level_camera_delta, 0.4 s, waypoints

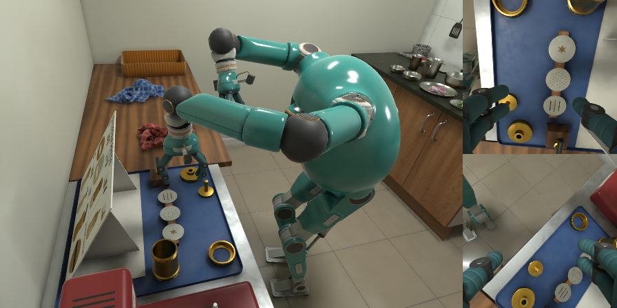R 42 455 776, 23 88 -41, -44 -28 -85, 85, tips 0 -52 146, 12 50 147, -12 50 147. L -97 555 637, 2 100 2, -96 3 -29, 72, tips 0 46 146, 12 -43 147, -12 -43 147. Camera 737, 4 59 80, 100 -7 0

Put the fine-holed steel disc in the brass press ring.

R494581429472535476507t500496499i500503500m500503500 L471574498499500501499t500497499i500500500m500500500
